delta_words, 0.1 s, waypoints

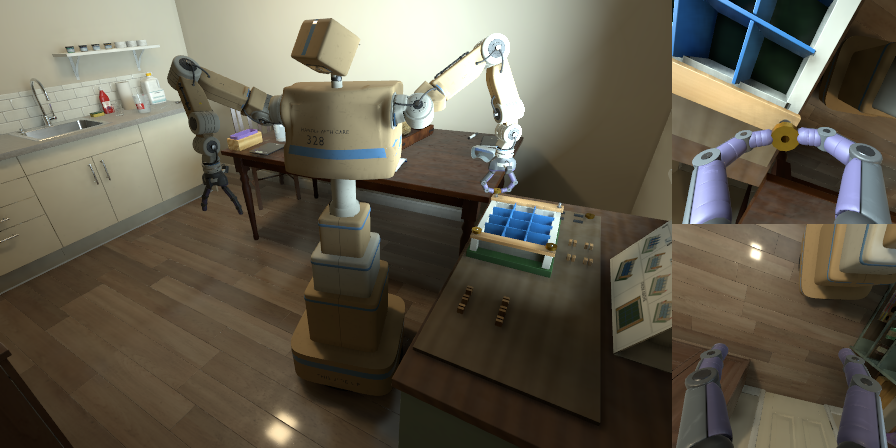R -442 565 1144, 0 100 0, 96 0 -29, 126, tips 0 -74 146, 0 74 147. L 574 605 1238, 0 100 0, -100 0 8, 21, tips 0 21 129, 0 -18 129. Base. Camera 713, -3 49 87, 100 6 0

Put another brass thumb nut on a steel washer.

R down 1 tipaway 0 L down 4 tipaway 0 close 15t500488494i500518491 B499500500
